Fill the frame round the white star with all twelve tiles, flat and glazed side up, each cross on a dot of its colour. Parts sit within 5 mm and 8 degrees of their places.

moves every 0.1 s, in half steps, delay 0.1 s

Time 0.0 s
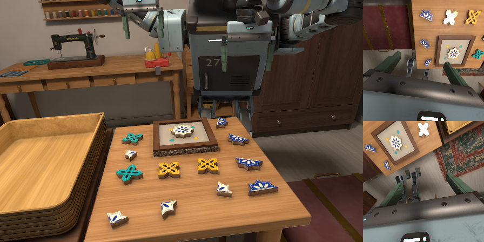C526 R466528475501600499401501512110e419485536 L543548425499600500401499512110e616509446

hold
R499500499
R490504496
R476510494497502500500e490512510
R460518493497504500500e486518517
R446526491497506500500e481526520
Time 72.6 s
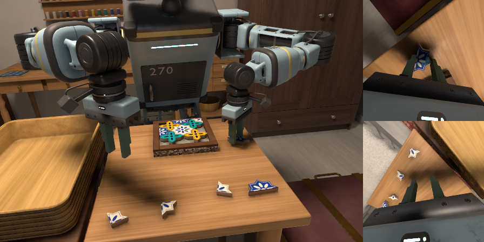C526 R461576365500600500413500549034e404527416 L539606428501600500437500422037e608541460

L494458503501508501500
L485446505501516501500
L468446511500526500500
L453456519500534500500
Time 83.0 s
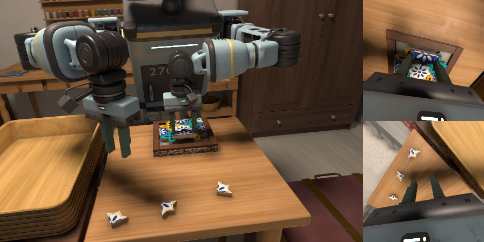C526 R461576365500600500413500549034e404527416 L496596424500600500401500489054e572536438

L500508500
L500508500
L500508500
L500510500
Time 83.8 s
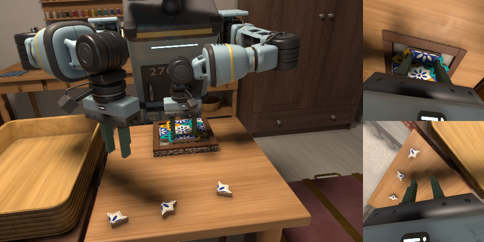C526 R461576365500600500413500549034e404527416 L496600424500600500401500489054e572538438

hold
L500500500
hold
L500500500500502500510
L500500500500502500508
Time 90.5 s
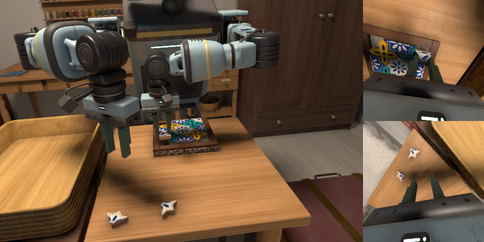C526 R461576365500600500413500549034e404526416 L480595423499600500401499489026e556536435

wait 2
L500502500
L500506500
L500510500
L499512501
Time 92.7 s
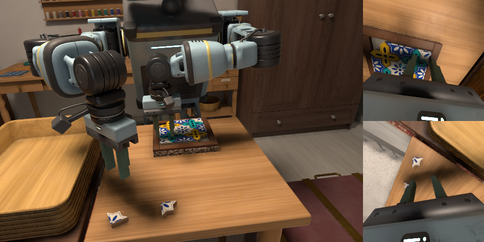C526 R461585356500600500427500568040e410530415 L482596421500600501401500490034e557535435

R504558463499534501500 L575472466500498500500
R502548474499530501500 L586476460
R501540484499526499500 L589478457
R498530490499518499500 L589478457500498500500
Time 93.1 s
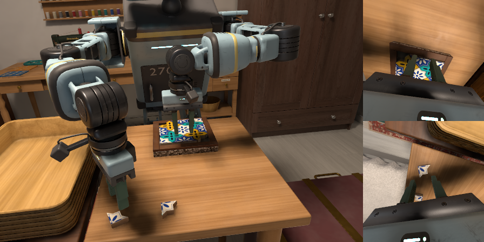C526 R461597349500600500446500584040e419537413 L499590414500600500401500489034e570532437

R501520496 L588478459
R501510499 L589478457500496500500
R500506500 L589480457
L589480457
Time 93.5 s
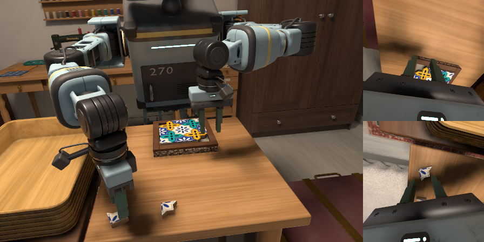C526 R462600348500600500450500587040e421539413 L518585405499600500401500487034e584530442

L589478457500498497500
L589478457
L585480459500496500500
L577482462e525490518
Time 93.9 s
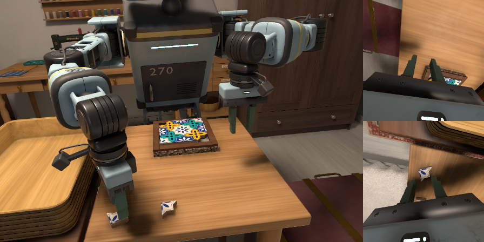C526 R461601349500600500450500587040e420539413 L538581396500600500401500485034e593529447

L567484467e517486514
L554486474
L542490479
L525494488
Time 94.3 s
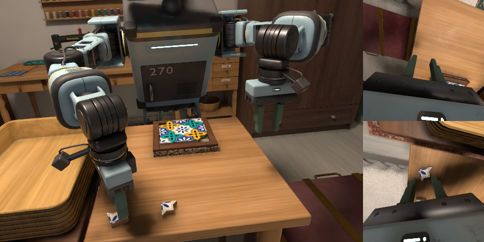C526 R461601348500600500450500587040e421539414 L551577389500600500401500484034e597527450

L511498494
hold
hold
hold
R496514504501502501500
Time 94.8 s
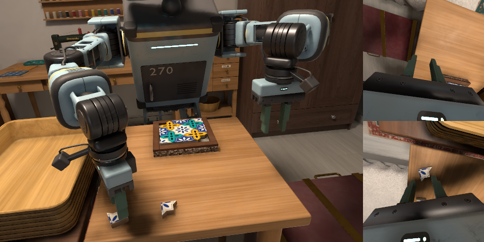C526 R461601349500600500450500587040e421539414 L554577388500600500401500484034e598526451

R493528507500504503500
R493532504
R497526500
R500516500
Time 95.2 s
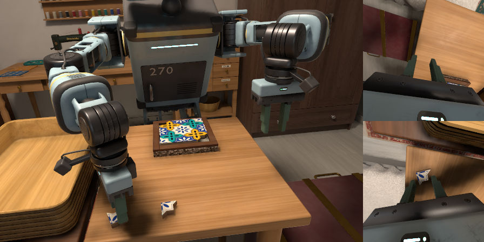C526 R460605349499600500452500588040e420541414 L554577388500600500401500484034e598527451

R503508500
hold
R500500500500500500475
hold
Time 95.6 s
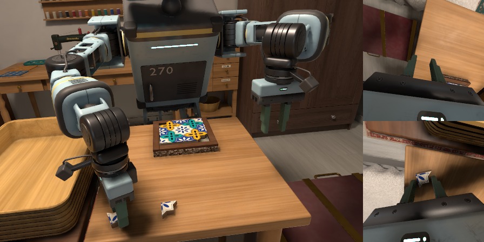C526 R460608349499600500452500588040e420543414 L554577388500600500401500484034e598527451

hold
hold
R500492500
R500478500
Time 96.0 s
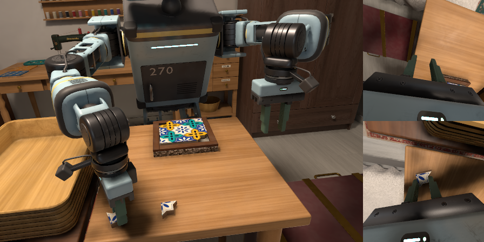C526 R460608349499600500452499588026e420543414 L554577388500600500401500484034e598527451

R504458504500498500500
R509440514501490499500
R521436530500482500500
R536446558500478500500
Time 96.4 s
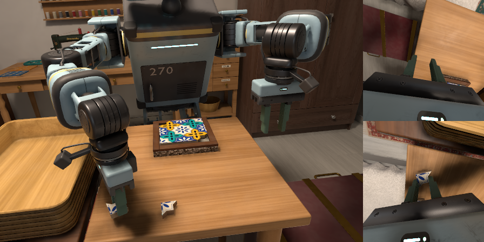C526 R461599351500600500449500586026e418538414 L554577388500600500401500484034e598527451

R552466579501474501500e476474502
R558482587503468500500
R561496590503466500500
R563502591501466499500
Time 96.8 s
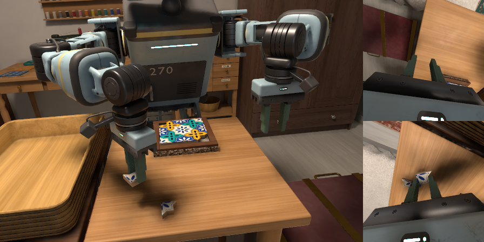C526 R472591365499600500433500574026e413533414 L554577388500600500401500484034e598526451

R563502591500464500500
R563502591500462500500
R561502590503462500500
R563502591503462500500
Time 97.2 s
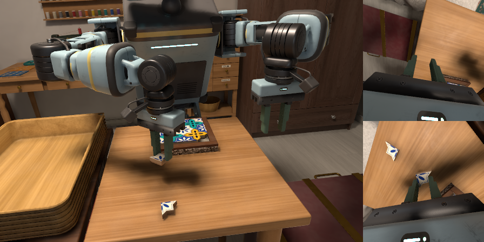C526 R485591385499600499416500554026e414533414 L554577388500600500401500484034e598526451

R563502591500462500500
R561500590500462500500
R560500588503464500500
R558502584503466500500e554494501
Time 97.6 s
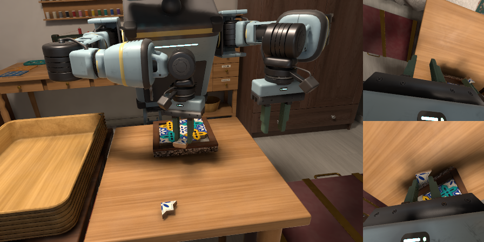C526 R499591405499600499404500527026e423533413 L554577388500600500401500484034e597526451

R552504576500468500500
R545504564500468500500
R534504548500472500500
R522508535500474500500
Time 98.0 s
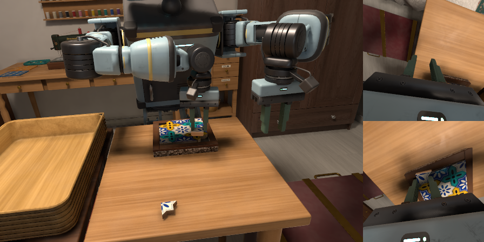C526 R510592421499600500400499503026e434533414 L554577388500600500401500484034e597526451

R512512519501482499500
R504514507501492499500
R500512500500498500500
R500508500
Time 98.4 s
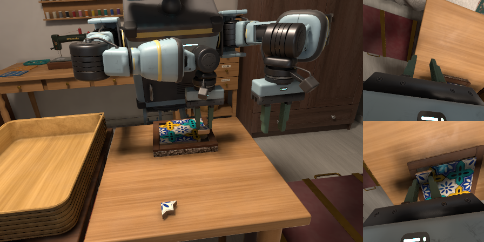C526 R513594426500600500401500490026e438534414 L554577388500600500401500484034e597526451

R500506500
hold
hold
hold
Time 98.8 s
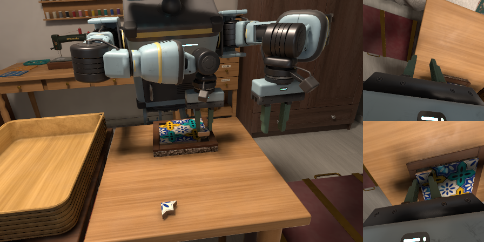C526 R513595426500600500401500489026e438535414 L554577388500600500401500484034e598526451

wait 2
R500502500
R501504501500502500500
R501506501
R503506500500502500500
R503508500500502500500
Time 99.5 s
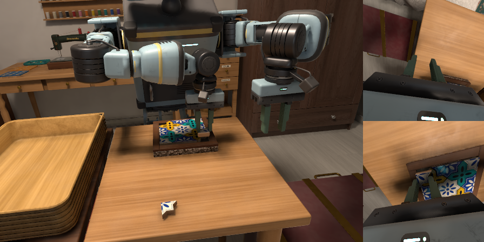C526 R513596426500600500400500490026e438536414 L554577388500600500401500484034e598526451

R501510501
R500510500
R500510500
R500510500
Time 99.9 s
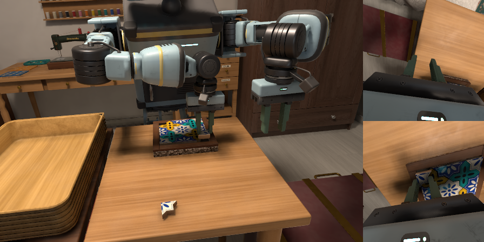C526 R514598426500600500400500491026e438537414 L554577388500600500401500484034e598526451

R500512500
R500508500
hold
R500500500
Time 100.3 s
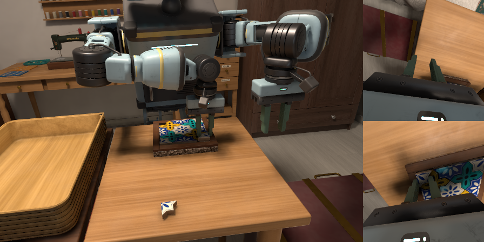C526 R514600426500600500400500491026e438538415 L554577388500600500401500484034e598526451

hold
hold
R500500500500500500510
R500500500500500500508
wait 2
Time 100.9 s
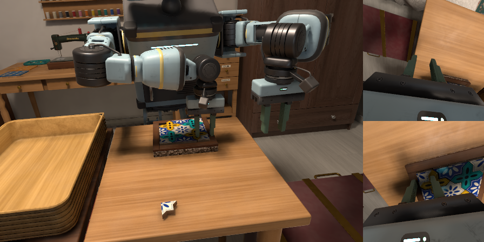C526 R514600426500600500400500491034e438538415 L554577388500600500401500484034e598526451

R499494499
R497480494
R492474479500500500506
R483476454
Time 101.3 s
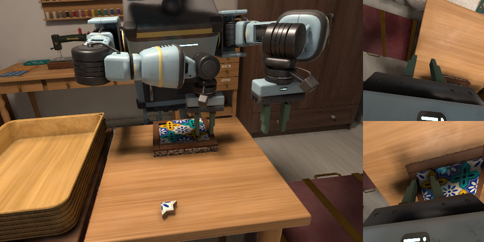C526 R513597426500600500400500491034e438537414 L554577388500600500401500484034e598526451

R475484427
R467490409501498499500 L500500500
R464496401
R463500399500496500500
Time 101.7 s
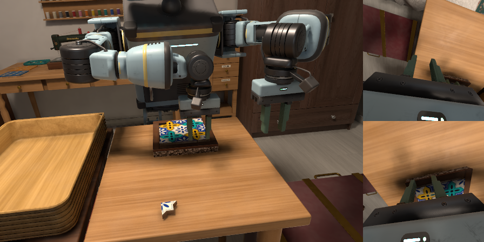C526 R507594409500600500400500490040e432535414 L554577388500600500401500484034e598526451

R463502399
R463502399500496500500
R464504398500496500500
R464508398499496501500
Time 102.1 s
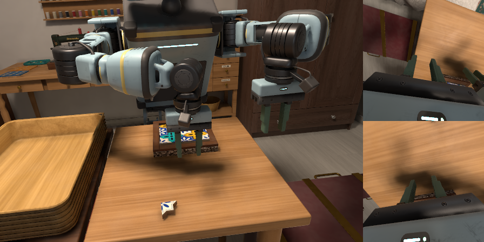C526 R499595387501600501401501488040e427536413 L554577388500600500401500484034e598526451

R465514402499496501500
R467518404
R469520411500498500500
R475520422
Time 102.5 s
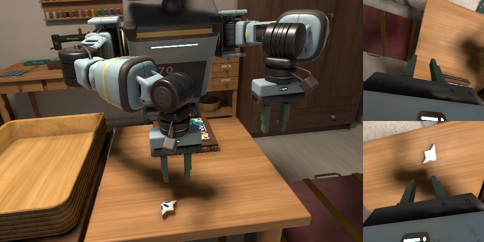C526 R491598366500600501401500486040e430537414 L554577388500600500401500484034e598526451

R479516437497498500500
R486512454497498500500
R492512471
R498512487500498500500
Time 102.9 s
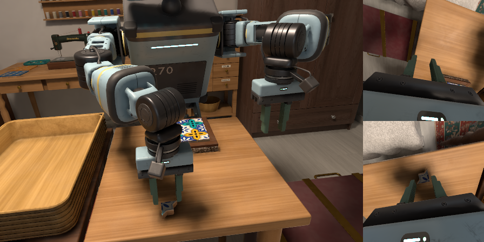C526 R487602354500600500401500484040e439540415 L554577388500600500401500484034e598526451

R501510496
R501506499
R500504500
hold
